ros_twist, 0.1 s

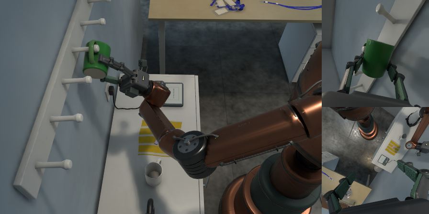R 509 48 1621, 0 0 -100, 0 100 0, 138. L 628 556 1419, 40 60 70, 61 39 -69, 76. Camera 15 833 2076, 44 -39 -81, -68 -73 -2

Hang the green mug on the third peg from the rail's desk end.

right_twist: {linear: {x: 0.000, y: 0.000, z: 0.000}, angular: {x: 0.00, y: 0.00, z: 0.00}}
right_gripper: {position: 0.138}
left_twist: {linear: {x: 0.011, y: 0.012, z: -0.002}, angular: {x: 0.00, y: 0.00, z: 0.00}}
left_gripper: {position: 0.060}
